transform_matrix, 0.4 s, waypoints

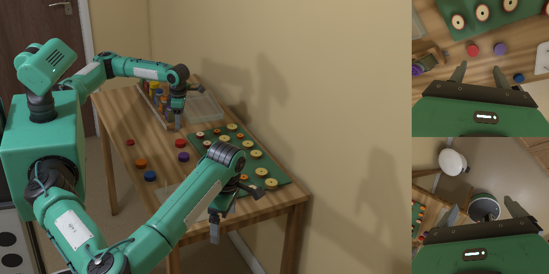R 502 -401 285, 0 0 -100, -56 -83 0, 110. L 507 353 137, 0 0 -100, -27 -96 0, 63. Base. Camera 263 -1279 1154, 18 81 -55, 98 -21 1
right matrix: 0.831 -0.556 -0.003 0.502 -0.556 -0.831 0.003 -0.401 -0.004 0.000 -1.000 0.285; gripper: 0.110
left matrix: 0.964 -0.266 -0.001 0.507 -0.266 -0.964 0.003 0.353 -0.002 -0.003 -1.000 0.137; gripper: 0.063
base: 0.000 0.000 0.000

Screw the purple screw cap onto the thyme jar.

right matrix: 0.831 -0.556 -0.003 0.502 -0.556 -0.831 0.004 -0.402 -0.005 -0.002 -1.000 0.285
left matrix: 0.908 -0.419 -0.003 0.509 -0.419 -0.908 0.001 0.284 -0.003 0.000 -1.000 0.076
